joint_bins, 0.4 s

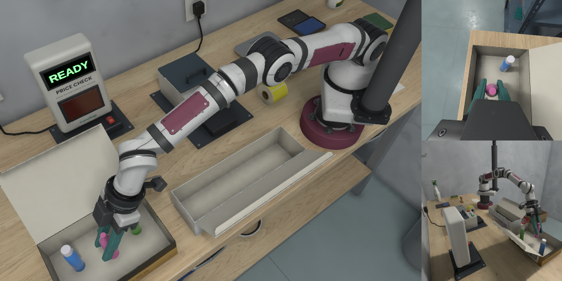R joints -44 68 41 -13 50 -13, 486 473 97, 34 33 -88, 70 -72 0, 23. Camera 235 715 791, 9 -61 -79, -99 -15 0

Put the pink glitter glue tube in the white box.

128 59 229 139 90 139 67
